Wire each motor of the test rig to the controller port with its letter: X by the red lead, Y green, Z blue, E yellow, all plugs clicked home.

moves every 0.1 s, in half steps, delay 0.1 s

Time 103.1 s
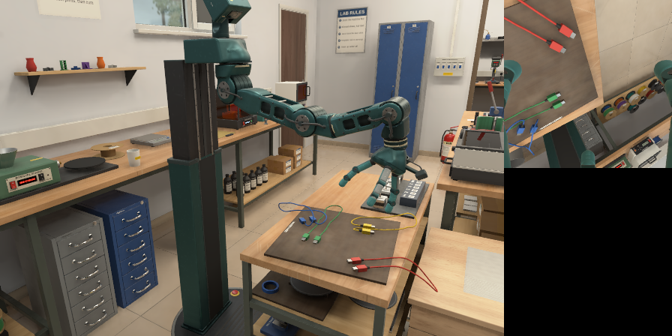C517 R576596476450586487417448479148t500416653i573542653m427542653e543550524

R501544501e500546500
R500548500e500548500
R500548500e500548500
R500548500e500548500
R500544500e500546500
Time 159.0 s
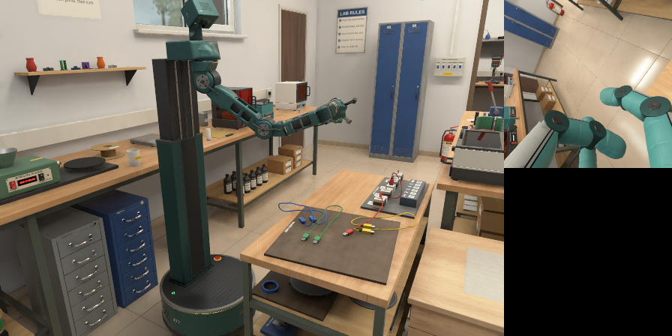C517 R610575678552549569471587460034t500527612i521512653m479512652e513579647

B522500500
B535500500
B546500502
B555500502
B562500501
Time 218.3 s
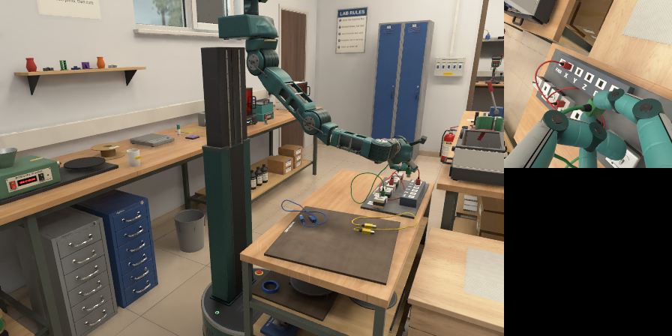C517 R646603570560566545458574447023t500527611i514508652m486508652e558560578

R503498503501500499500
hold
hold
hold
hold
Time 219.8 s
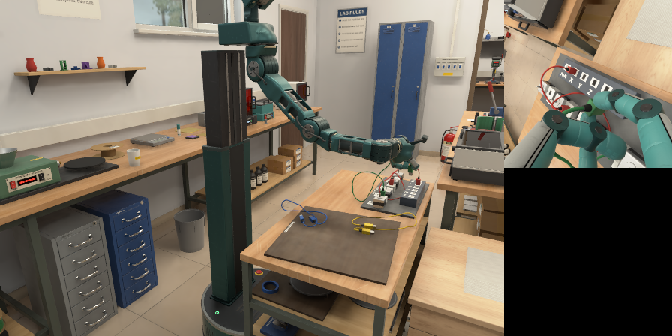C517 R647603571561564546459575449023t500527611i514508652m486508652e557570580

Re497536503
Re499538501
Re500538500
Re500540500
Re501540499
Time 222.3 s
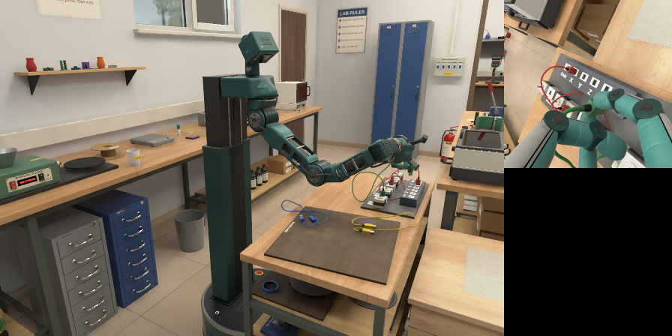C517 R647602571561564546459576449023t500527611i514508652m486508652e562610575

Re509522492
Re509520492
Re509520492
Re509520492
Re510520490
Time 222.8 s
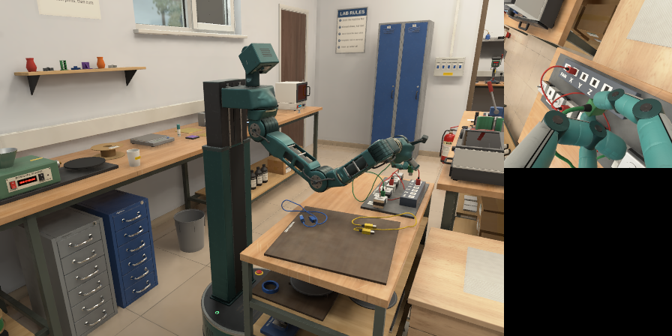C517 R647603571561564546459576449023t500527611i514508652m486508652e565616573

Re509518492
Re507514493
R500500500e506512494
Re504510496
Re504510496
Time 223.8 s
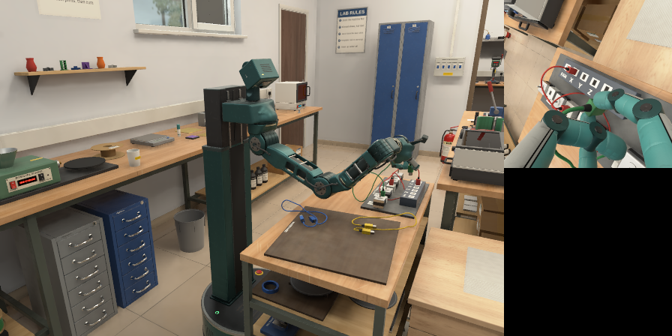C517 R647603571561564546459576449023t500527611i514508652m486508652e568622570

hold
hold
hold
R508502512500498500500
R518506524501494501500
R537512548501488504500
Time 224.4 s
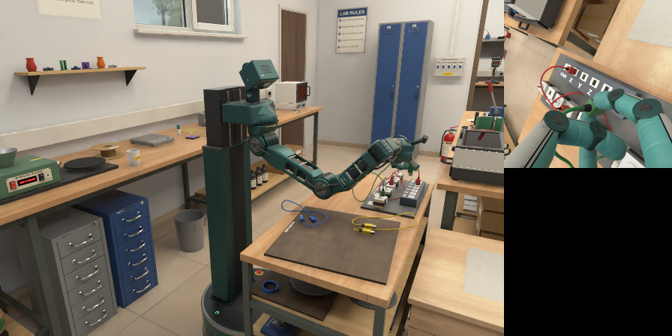C517 R648603572561564546460576448023t500527611i514508652m486508652e569621571

R554516565503484506500
R566518581504482507500
R569520587504482507500
R564530582506482506500
R556542568504482504500
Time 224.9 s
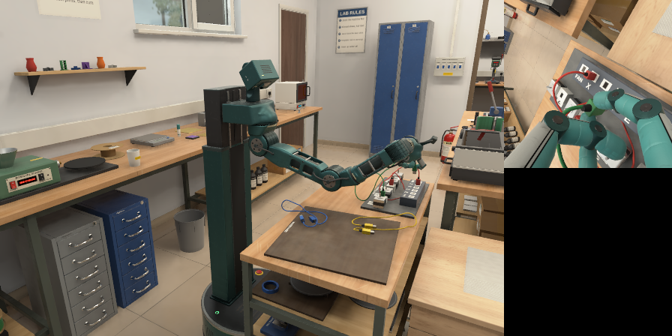C517 R662608591549566557463575445023t500527611i514508652m486508652e579614581

R537554542503486503500
R516560520501492501500
R503552503
R499532499
R499514499
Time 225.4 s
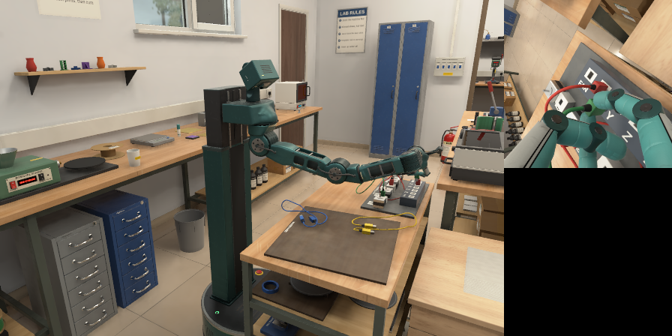C517 R669620599543565562467576444023t500527611i514508652m486508652e582612584

R500504500
hold
hold
R503508497501500501500
R504514496
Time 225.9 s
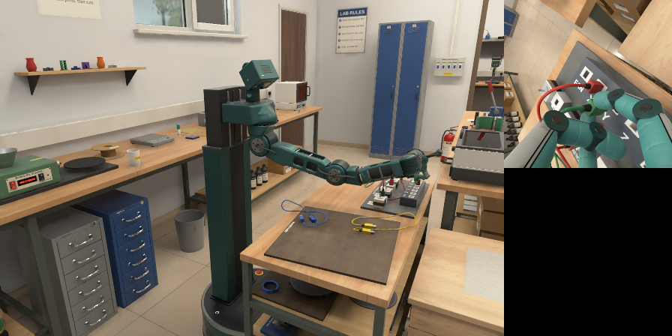C517 R669622599543565562466576444023t500527611i514508652m486508652e582612584

R504516496503500500500
R503512497
R501512499
R500512500
R500514500
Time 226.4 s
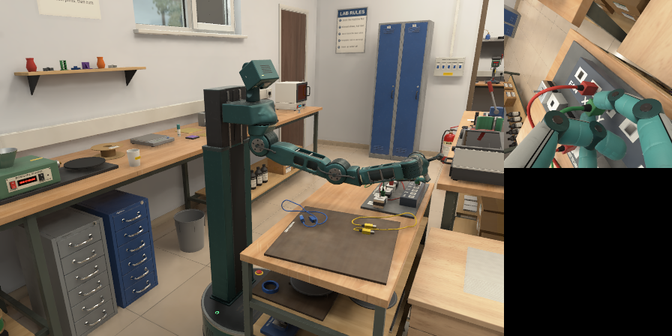C517 R669625598543565563466576445023t500527611i514508652m486508652e582612584

R500514500
R501512501
R501514501
hold
hold
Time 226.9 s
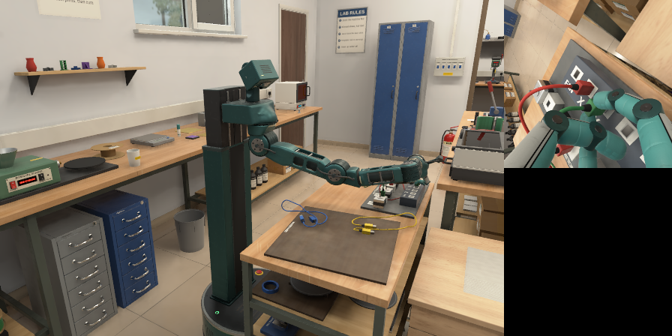C517 R669627598543564563467576445023t500527611i514508651m486508651e582613584

hold
hold
R501512501
R501518501
R503524503
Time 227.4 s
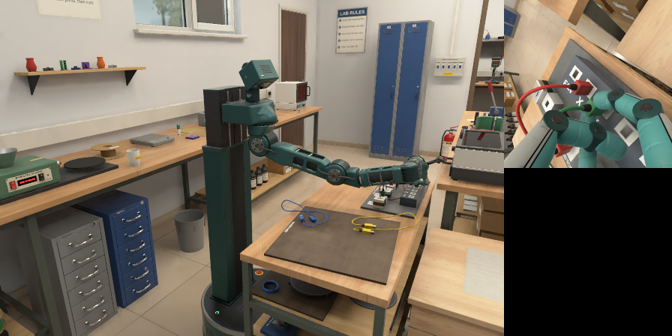C517 R669628598543564563467576445023t500527611i514508651m486508651e582613584

R504528504
R504530504
R504532504t500501501
hold
Rt500500501
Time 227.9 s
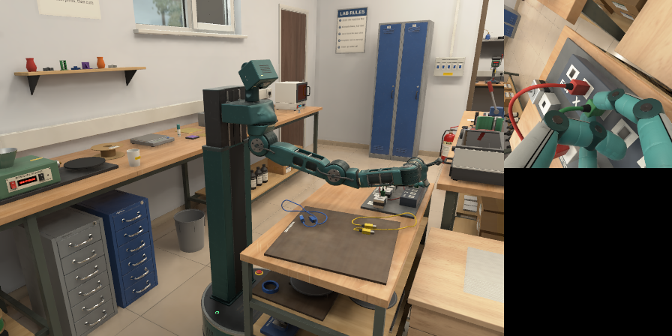C517 R669630599544564563467577445023t500528611i513508651m486508651e582613584

R504516502
R503508500
R503504500
R503500500500500503500
R501498501
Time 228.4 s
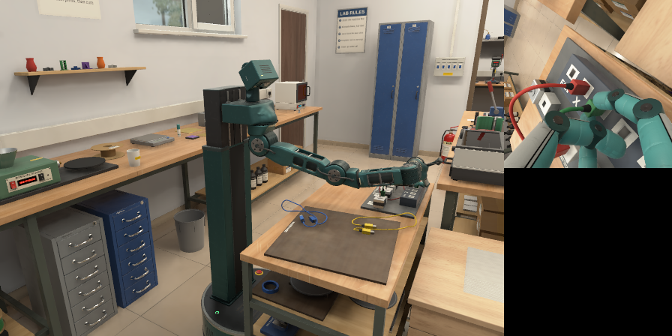C517 R669630598543565563466576445023t500528612i513508651m486508651e582613584

R501496501
hold
R500496500
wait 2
Ri503501499m499501499
Ri508505498m492505498
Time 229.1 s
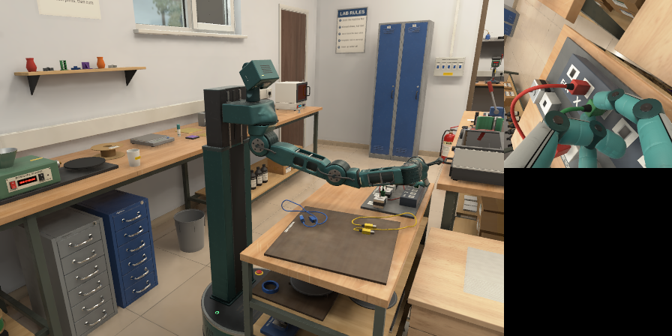C517 R669629598542565563466576445023t500528612i514508651m486508652e582613584

Rm492505498
Ri509505499m491505498
Ri503502502m497502502
Ri500500502m501499502
Ri497499502m503498502
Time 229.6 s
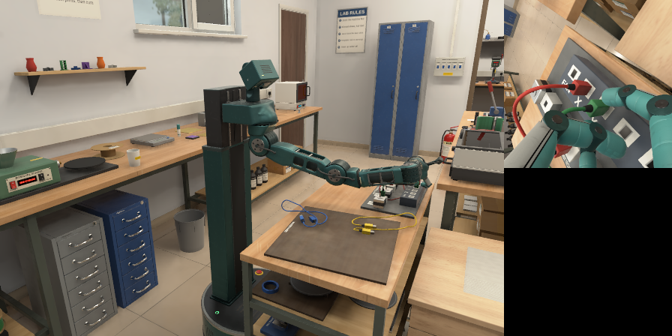C517 R669629598542565563466576445038t500528612i523513651m476514651e582613584

R500500500m503498501
hold
hold
hold
R500490500
R497476497
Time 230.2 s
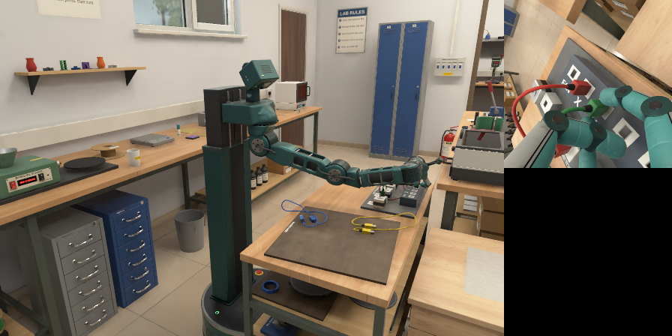C517 R669629598542565563466576445033t500528612i521512652m479512652e582613584

R492454488
R485438476i500500501
R478430468
R477434467
R482450476
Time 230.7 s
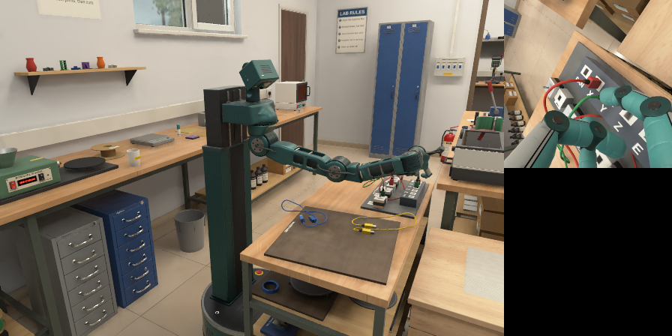C517 R666614592543565563466576445034t500528612i521512653m480512652e581607580

R489468486
R494486494
hold
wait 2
R500498500
R500492500
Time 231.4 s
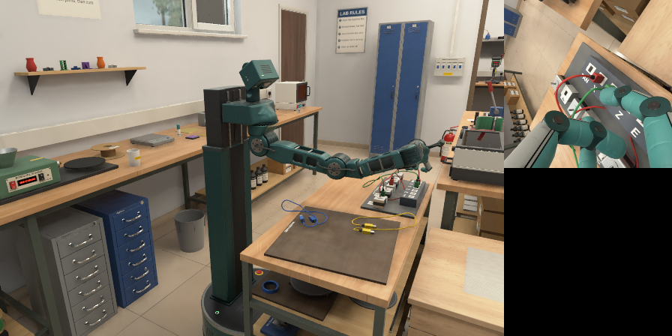C517 R664610591542565563466576445034t500528612i521512653m480512652e580604579

R500484500e501482499
R500474500e501472499
R500466500e500462500
R500462500e500460497
R500452500e501452499
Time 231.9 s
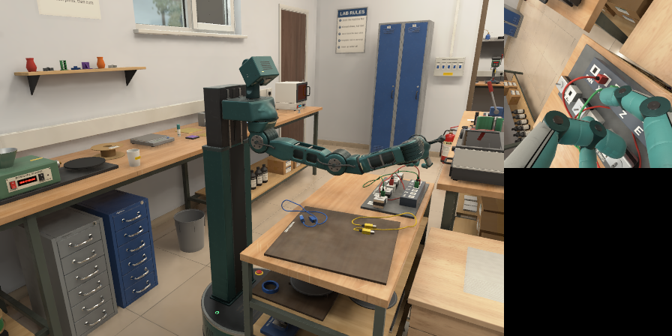C517 R664604591542565563466576445033t500528612i521512653m480512652e581599579

R500446500e501448499
R500440500e501442499
R500446500e501446499
R500452500e500450500
R500452500e500452500
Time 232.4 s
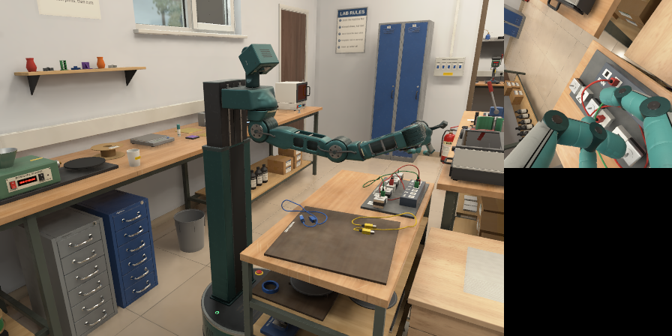C517 R664591590542565563466576445033t500528612i521512653m480512652e581586578

R500452500e500452500
R500452500e500452500
R500454500e500452500
R500452500e500452500
R500450500e500452500
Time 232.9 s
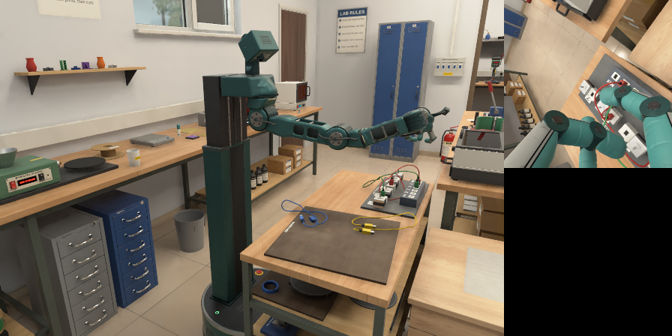C517 R664577590542565563466576445034t500528612i521512653m480512652e581571578

R500454500e500454500
R500454500e500454500
R499454501e500454500
R499452501e500452500
R500452500e500452500
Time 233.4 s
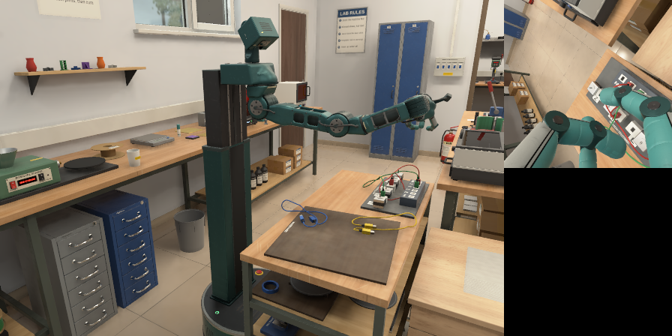C517 R664565591542565563466576445034t500528612i521512653m480512652e581559579

R500454500e500450500
R500452500e500450500
R500450500e500450500
R500450500e500450500
R500452500e500452500
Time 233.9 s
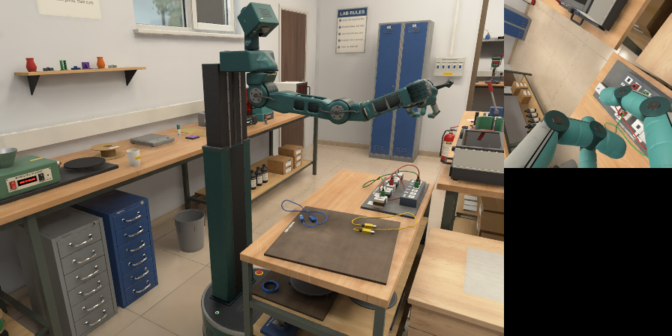C517 R664553591542565563466576445033t500528612i521512653m480512652e581547578

R500452500e500452500
R500452500e500452500
R500452500e500450500
R500454500e500452500
R500462500e500458500
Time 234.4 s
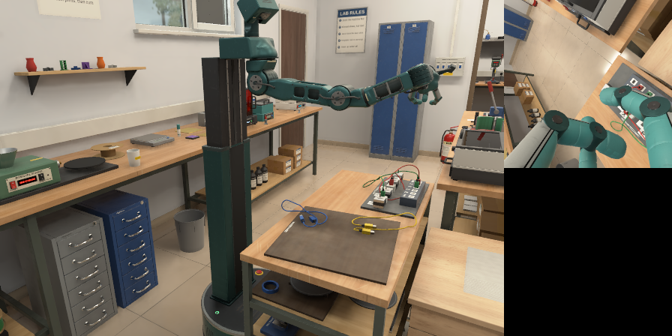C517 R664542591542565563466576445034t500528612i521512653m480512652e581537579

R500470500e500466500
R500480500e500478500
R500488500
hold
hold
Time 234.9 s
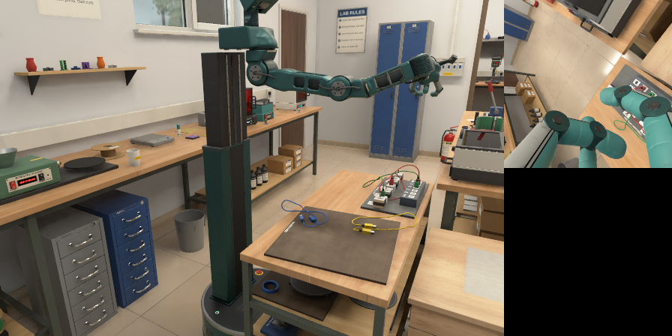C517 R664535591542565563466576445034t500528612i521512653m480512652e581530579

hold
hold
R496496498495500491500
R493496498486500483500
R486502497473502465500
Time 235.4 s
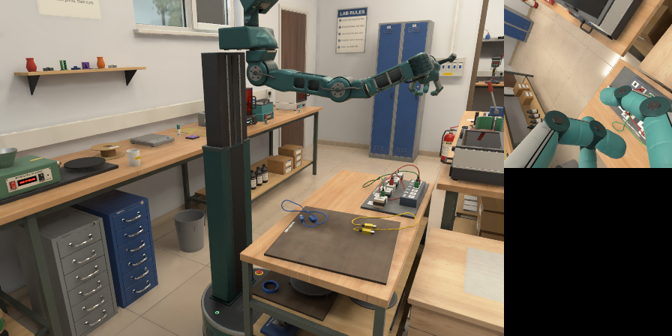C517 R664534590545565561469576443033t500528612i521512653m480512652e580531579

R480510497462504454500
R472518494453506445500
R466522494448506442500
R459530489442506442500
R456534486442508445500
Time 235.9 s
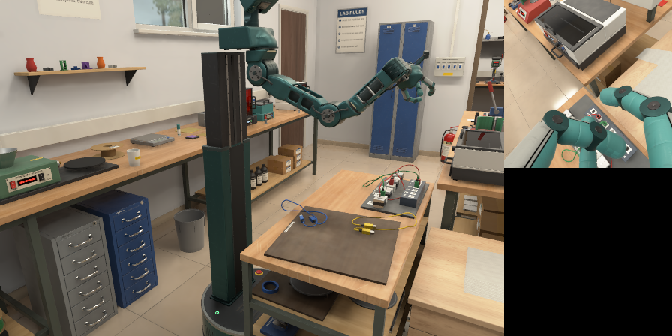C517 R658539587578555531497552414033t500528612i521512653m480512652e571559583

R451538483439510448500
R447544482438510452500
R443548477433510456500
R440550474430510462500
R436552473426508466500
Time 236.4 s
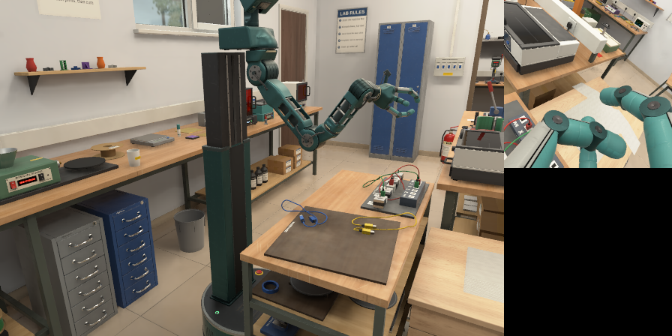C517 R646548582596528502501503400033t500528612i521512653m480512652e557579589

R433554473426506471500
R431558469423504477500
R431558469420504482500
R429558469420502488500
R427558467420498494500
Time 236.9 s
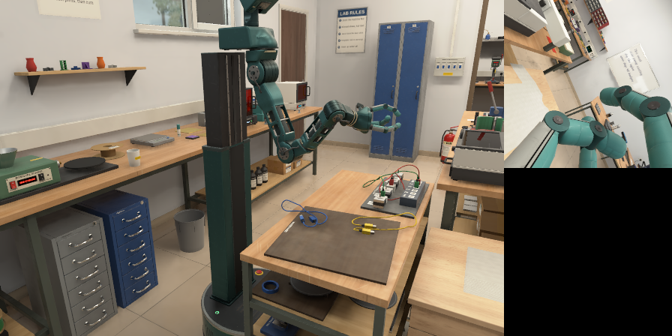C517 R628562574599501487491440420033t500528612i521512653m480512652e536594600

R427558467418496501500
R429558466418492506500
R429558466420490512500
R429556466422486516500
R429556466423482521500
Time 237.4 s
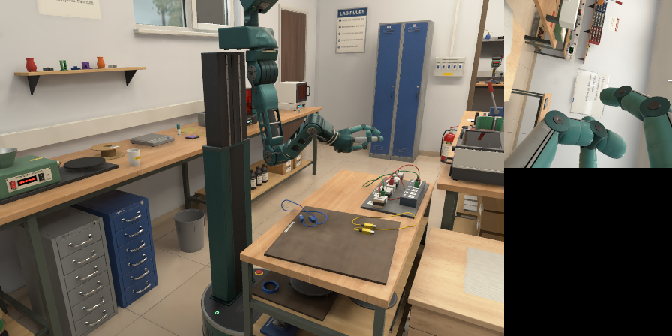C517 R610577565600498495497403478033t500528612i521512653m480512652e522599607

R430552464426480524500
R432552466429476529500
R433552467430472534500
R434550466433466537500
R436550467438464540500
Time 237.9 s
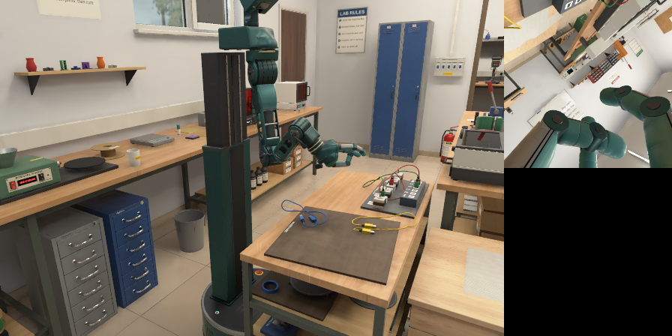C517 R590593555595527513518414548033t500528612i521512653m480512652e517600606

R437548469444460542500
R438546470448456544500
R440546469454452547500
R441546467456450550500
R443546469463446551500
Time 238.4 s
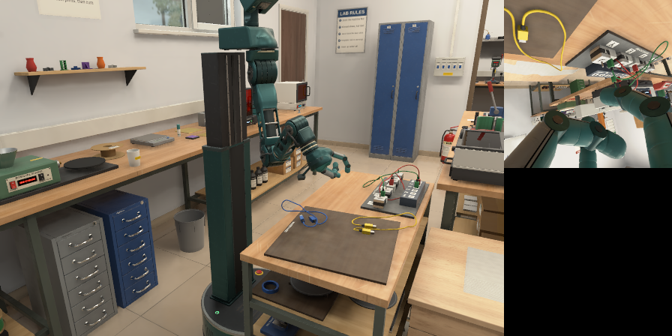C517 R575605548572565524518448584033t500528612i521512653m480512652e518598600

R443546472472444552500
R446546472480442552500
R450546473487438553500
R455548476497438552500
R461548482507442548500
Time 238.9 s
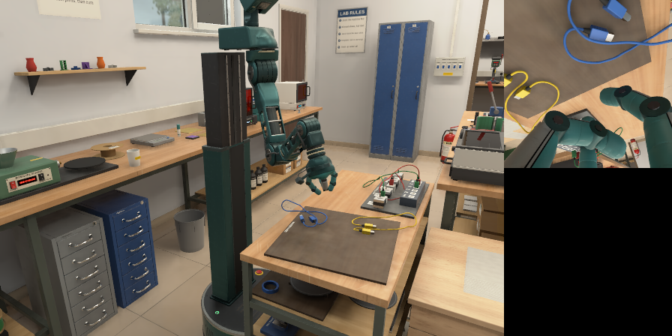C517 R559618541520592534488468594033t500528612i521512653m480512652e523594591

R468550489520460539500
R476548495528478529500
R486538500525492518500
R496524501518498510500
R499510501
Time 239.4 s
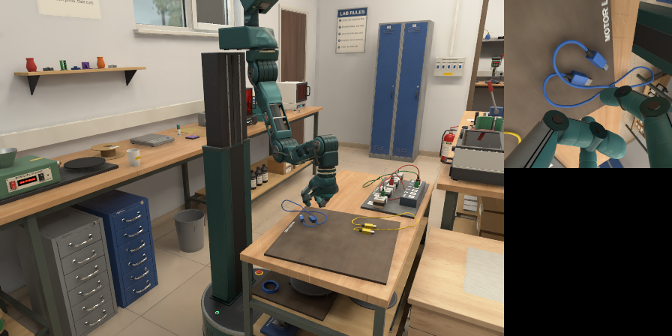C517 R552629540485584553477445580033t500528612i521512653m480512652e530588581

hold
hold
R500512500506504500500
R500526500511506503500
R499540499518510505500
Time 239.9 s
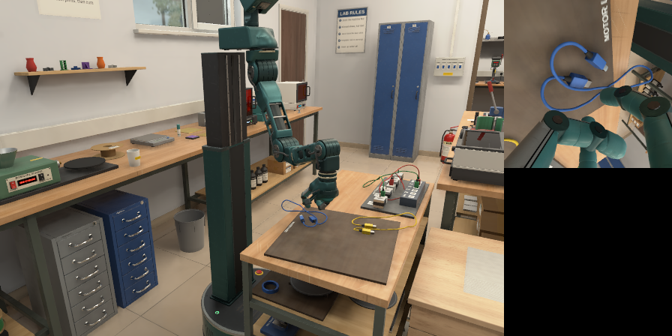C517 R552632540485581557479441578033t500528612i521512653m480512652e530587580

R499548499518510505500
R500550500511508503500
R500544503
R498532504
R498520504
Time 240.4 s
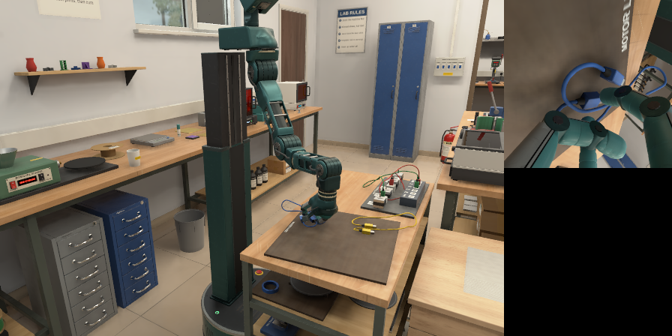C517 R552643541486575565485434573033t500528612i521512653m480512652e530584577

hold
R501504499
hold
hold
hold
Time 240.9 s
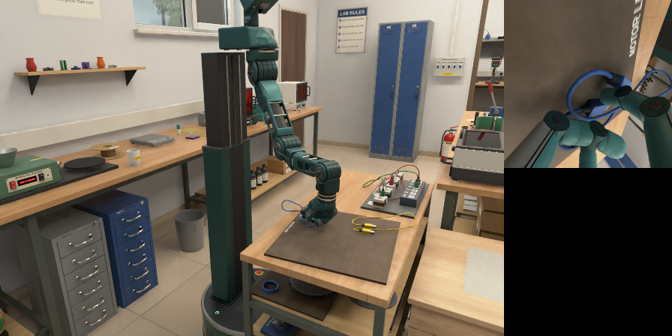C517 R552644541486575565485434574033t500528612i521512653m480512652e530584577

hold
R500500503
R501502504
hold
hold
hold
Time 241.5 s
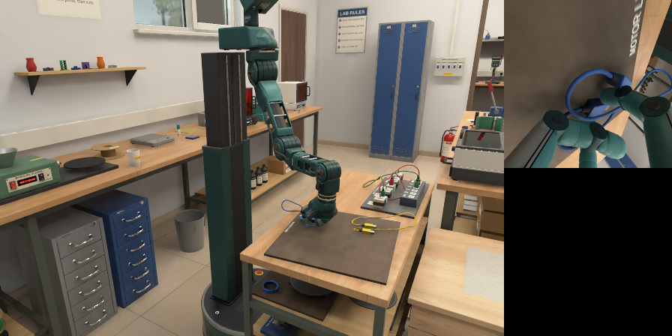C517 R552644541486575564485434574033t500528612i521512653m480512652e530585577

hold
Ri491495500m509495501
Ri485491494m514492495
Ri484491492m515491493
Ri483490490m517490490
Ri483490489m517490489
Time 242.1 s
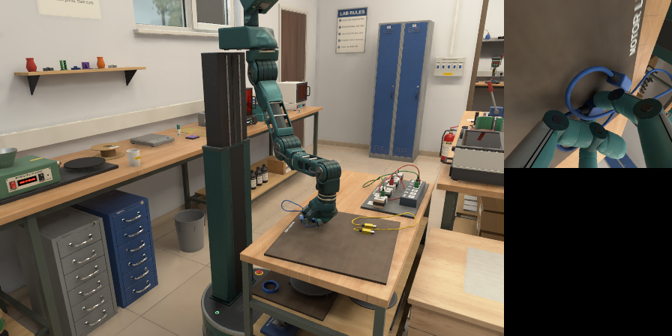C517 R552644541486575564485434574024t500528612i514508652m486508652e530585577

hold
hold
hold
hold
R510492493
R524482485501500499500
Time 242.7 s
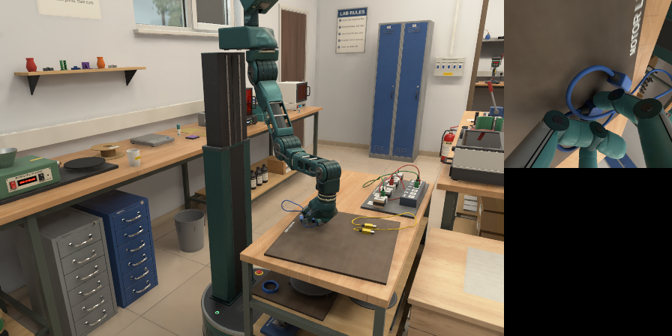C517 R552644541486575564485434574023t500528612i514508651m486508651e530585577

R546464476501502499500
R563452476500508497500
R571446507502526490500
R571448551506546483500
R564454582512560480500
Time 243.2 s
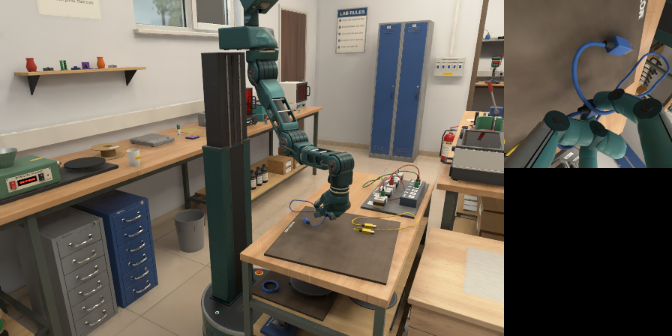C517 R564635538494575566488434574023t500528612i514508651m486508651e536579572

R563456589516566479500
R564458588523568478500
R566456586527570479500
R567450582534570481500
R567446579539570483500
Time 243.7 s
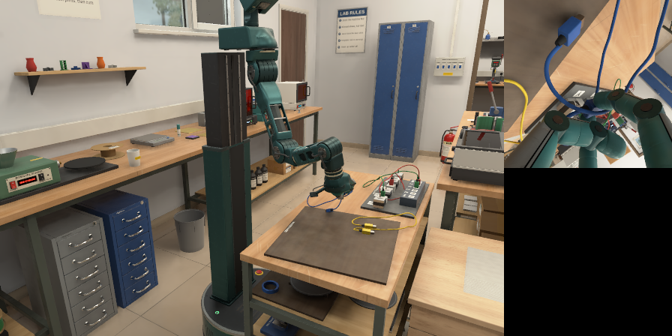C517 R583623559544562565516424563023t500528612i514508651m486508651e529591588

R566444572544570486500
R565444565550568488500
R562446557553566491500
R561450550555562494500
R558456544559560499500
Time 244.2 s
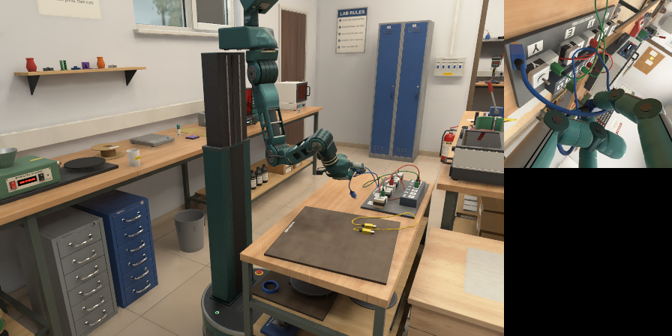C517 R601609576584535543532406514023t500528612i514508651m486508651e524598604

R558464541562558502500
R556472538564554506500
R556478538566550509500
R556486538569546514500
R556494538570544516500
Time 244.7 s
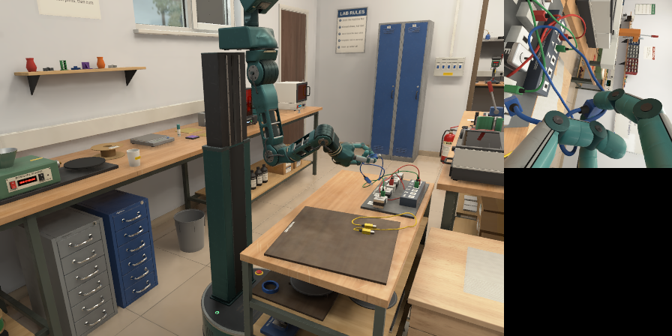C517 R616599586597524511526417450023t500528612i514508651m486508651e522600612

R556500541572540520500
R556506544572536523500
R558510550571532529500
R557514554571528531500
R557514559571526534500
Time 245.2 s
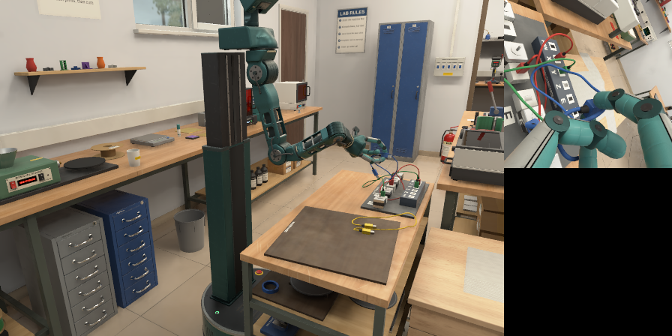C517 R630600597591541497512468406023t500528612i514508651m486508651e528599613

R556514562573522536500
R556510568571518537500
R556506571570516541500
R555502575570512544500
R555496575568508546500
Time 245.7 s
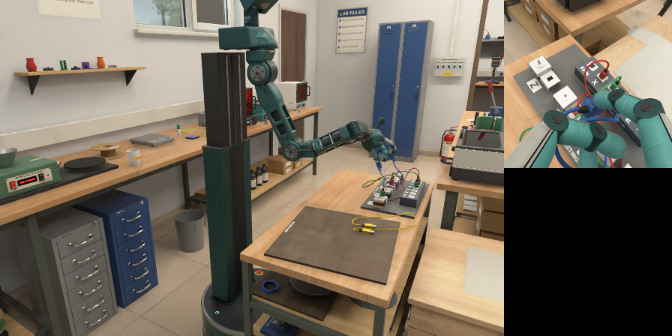C517 R644604614574566515493530405023t500528612i514508651m486508651e543594611

R555490572567504547500
R554484568564502547500
R548480554556500541500
R543480539543498534500
R536484521529498522500
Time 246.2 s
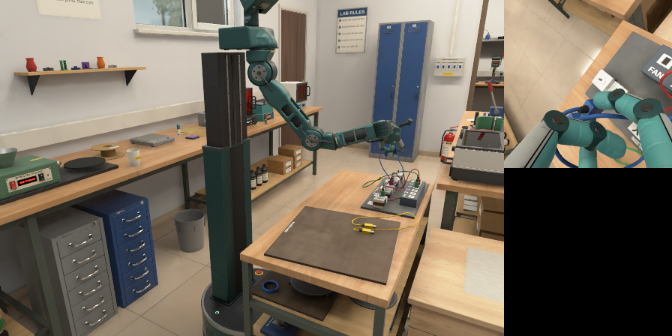C517 R658601634543571556466570438023t500528612i514508651m486508651e566579608

R527490511518500513500
R514496503508500506500
R504498502503500503500
hold
hold
